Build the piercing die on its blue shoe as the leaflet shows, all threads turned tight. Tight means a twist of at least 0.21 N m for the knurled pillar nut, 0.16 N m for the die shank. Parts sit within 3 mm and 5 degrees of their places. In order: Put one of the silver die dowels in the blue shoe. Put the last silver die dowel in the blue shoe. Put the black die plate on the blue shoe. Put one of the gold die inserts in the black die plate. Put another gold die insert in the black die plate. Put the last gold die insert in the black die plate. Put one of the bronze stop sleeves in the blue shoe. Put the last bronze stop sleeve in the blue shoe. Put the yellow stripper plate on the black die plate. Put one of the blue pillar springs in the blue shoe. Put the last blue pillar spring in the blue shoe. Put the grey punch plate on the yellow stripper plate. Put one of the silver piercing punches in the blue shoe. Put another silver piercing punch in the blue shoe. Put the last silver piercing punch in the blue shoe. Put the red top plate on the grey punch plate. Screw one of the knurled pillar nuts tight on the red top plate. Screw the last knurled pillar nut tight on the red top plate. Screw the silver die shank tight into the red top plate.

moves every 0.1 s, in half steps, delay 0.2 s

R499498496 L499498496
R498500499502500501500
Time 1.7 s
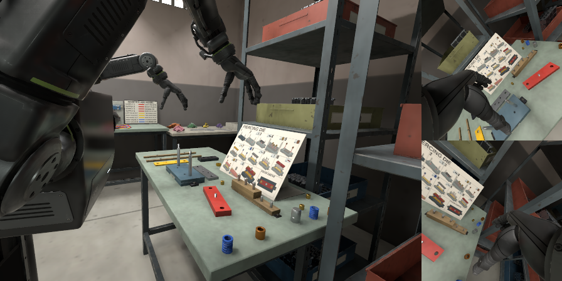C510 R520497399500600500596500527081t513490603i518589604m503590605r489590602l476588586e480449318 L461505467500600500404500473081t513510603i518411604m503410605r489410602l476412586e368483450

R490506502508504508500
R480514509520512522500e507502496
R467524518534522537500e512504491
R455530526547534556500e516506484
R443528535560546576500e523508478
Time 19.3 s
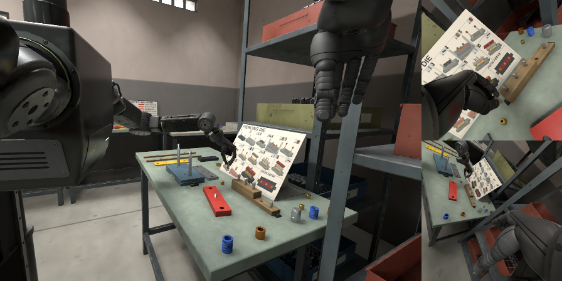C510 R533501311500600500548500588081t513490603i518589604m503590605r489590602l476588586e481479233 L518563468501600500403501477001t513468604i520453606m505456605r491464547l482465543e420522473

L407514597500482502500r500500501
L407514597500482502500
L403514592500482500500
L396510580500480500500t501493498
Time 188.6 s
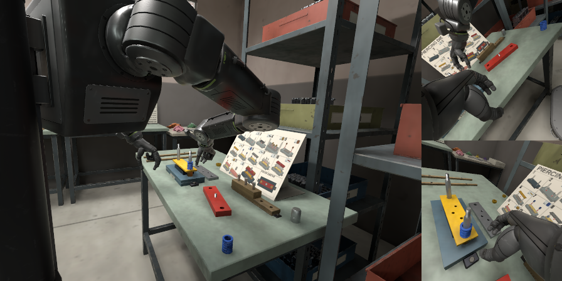C510 R494564468467593517545500589040t512513605i520565606m505566606r492534553l482533547e537502378 L444565441502599487401500484038t513486604i520435605m505435605r492466555l482467550e357486462

R572462393498484500500l501500502e573452397 L586510406491506496500
R574460393498484500500e565446395 L588508408491504498500
R574462393498484500500e557444389 L588510408489504499500
R574460393500484502500e546440387 L588510408489506499500
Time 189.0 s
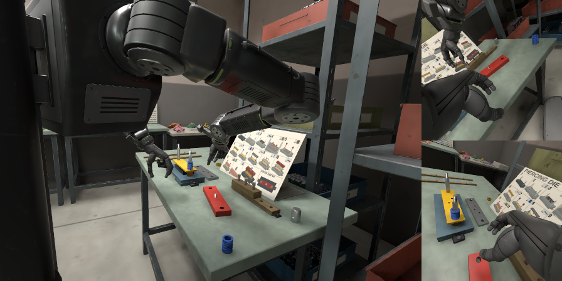C510 R506557450466593514537499593040t512513605i520565606m505566606r492534555l482533549e550494361 L459567426502598481401500487039t513486604i520435605m505435605r492466555l482467550e376497470

R572462393500484502500 L588508408489506497500
R572460393500484502500 L586508406491506498500
R572462393498484500500 L586510408491506498500
R573460395498484500500 L586510408491506498500e618552468
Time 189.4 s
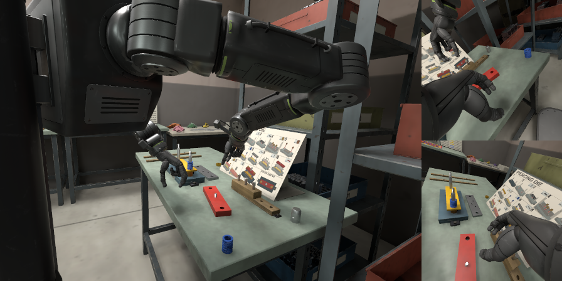C510 R519551432465593512529499596040t512513605i520565606m505566606r492534555l483533550e557484340 L474569410502597474400500490039t513486604i520435605m505435605r492466555l482467550e397508470

R573462395498484500500 L586510408489506499500e614544461
R571460398500486500500 L587508410489506499500e611538456
R571460398500486500500 L585510411489504499500e604536447
R569460398500484500500 L585510411491504498500e599532442
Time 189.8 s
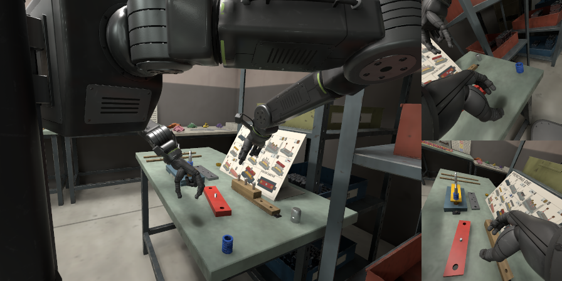C510 R532544414464593508520499598040t512513605i520565606m505566606r492534555l483533550e557475320 L490571394501595469400499494039t513486604i520435605m505435605r492466555l482467550e417516463

R561464406500484502500 L585510411491504498500e595528435
R554468419500486502500 L583510411491506498500e588522433
R542474436500490500500 L575510421491506498500e577518436
R532480453498492500500 L564512433491504498500e562514441
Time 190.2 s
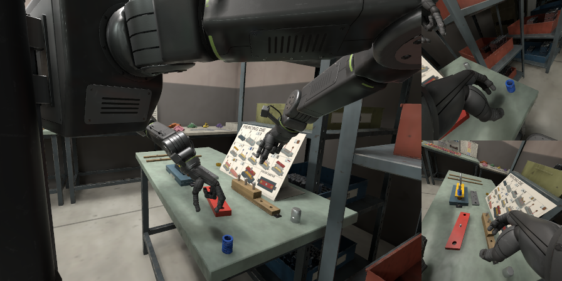C510 R543539398463593505512499599040t512513605i520565606m505566606r492534555l483533550e552475302 L504573377500593463400499497039t513486604i520435605m505435605r492466555l482467550e434521452

R518486473 L545520456
L525526475
L508522492
L500512498500500498500
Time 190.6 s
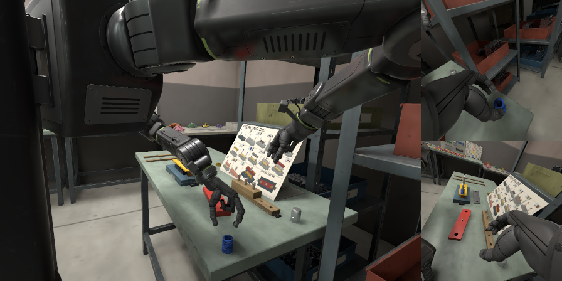C510 R547536392463593504509499600040t512513605i520565606m505566606r492534555l483533550e550476297 L514576368500592460400499499039t513486604i520435605m505435605r492466555l482467550e442524444

hold
hold
L498500500
hold
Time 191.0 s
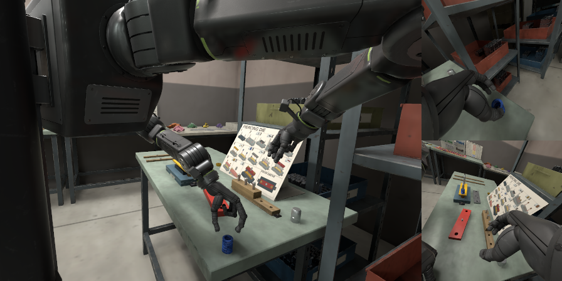C510 R547536392463593503509500600040t512513605i520565606m505566606r492534555l483533550e550476297 L514577367500591459400500499039t513486604i520435605m505435605r492466555l482467550e442525443

hold
hold
R494500501 L496498501
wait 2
R496498501 L496500501
hold
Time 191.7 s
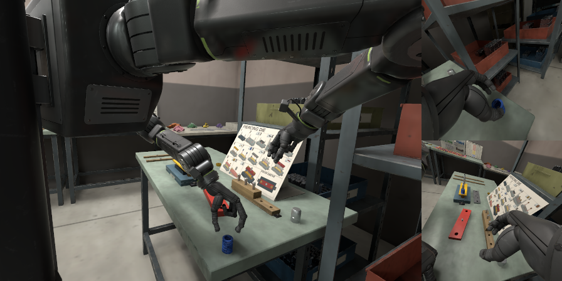C510 R547536392463593503509500600040t512513605i520565606m505566606r492534555l483533550e550476297 L514577368500591459400500499039t513486604i520435605m505435605r492466555l482467550e442525443

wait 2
L500512500
L500524500500502500500
L500536500
L500540500
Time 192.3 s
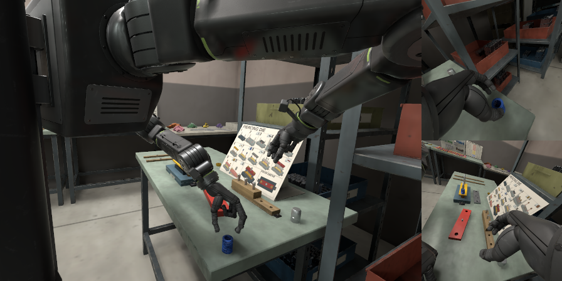C510 R547536392463593503509500600040t512513605i520565606m505566606r492534555l483533550e550476297 L514579368500591459400500499039t513486604i520435605m505435605r492466555l482467550e442525442

L498536500
L498530499
hold
L498508499
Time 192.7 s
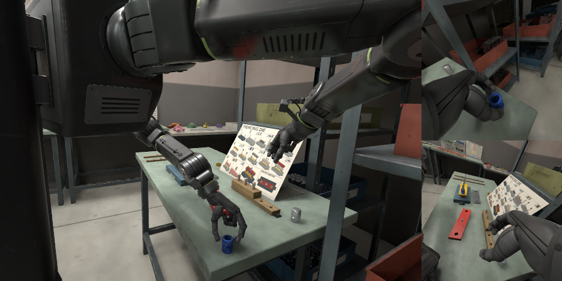C510 R547536392463593503509500600040t512513605i520565606m505566606r492534555l483533550e550476297 L514586368500591459400500500039t513486604i520435605m505435605r492466555l482467550e441528440

hold
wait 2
Lt500495500i500505500m500504500
hold
Li500505500m500504500
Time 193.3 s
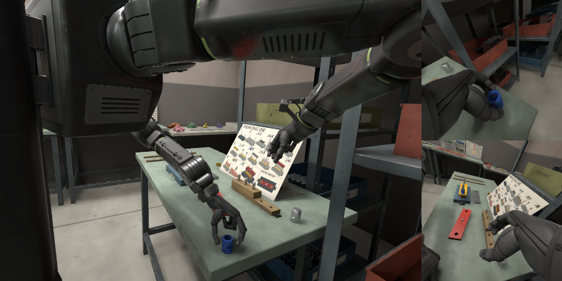C510 R547536392463593503509500600040t512513605i520565606m505566606r492534555l483533550e550476297 L514587368500591459400500500039t513486604i520435605m505435605r492466555l482467550e441528440

Lt500496500i500505500m500504500
Lt500496500i500505500m500504500
Li500505500m500504500
Lt500496500i500505500m500504500
